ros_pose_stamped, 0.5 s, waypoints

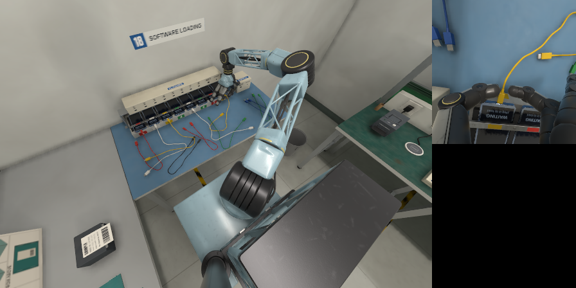R 682 -415 854, -14 8 -99, -10 99 9, 14, tips 0 -20 158, 30 123 158, 0 18 160, -30 124 158. Base. Camera -3 163 1631, 44 -31 -85, -57 -82 0
pose: {position: {x: 0.6819, y: -0.4147, z: 0.8536}, orientation: {x: 0.054, y: -0.995, z: -0.043, w: 0.070}}
gripper: {position: 0.0141}
thumb: {thumb_x: 0.0000, thumb_y: -0.0196, thumb_z: 0.1581}
index: {index_x: 0.0303, index_y: 0.1231, index_z: 0.1583}
middle: {middle_x: 0.0000, middle_y: 0.0178, middle_z: 0.1597}
ring: {ring_x: -0.0303, ring_y: 0.1235, ring_z: 0.1581}
base: {forward: 0.0000, left: 0.0000, turn_left: 0.000}

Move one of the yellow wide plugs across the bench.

pose: {position: {x: 0.6685, y: -0.4086, z: 0.8789}, orientation: {x: 0.052, y: -0.995, z: -0.045, w: 0.069}}
gripper: {position: 0.0185}
thumb: {thumb_x: 0.0000, thumb_y: -0.0222, thumb_z: 0.1579}
index: {index_x: 0.0303, index_y: 0.1248, index_z: 0.1570}
middle: {middle_x: 0.0000, middle_y: 0.0201, middle_z: 0.1603}
ring: {ring_x: -0.0303, ring_y: 0.1247, ring_z: 0.1570}
base: {forward: 0.0001, left: 0.0000, turn_left: 0.000}
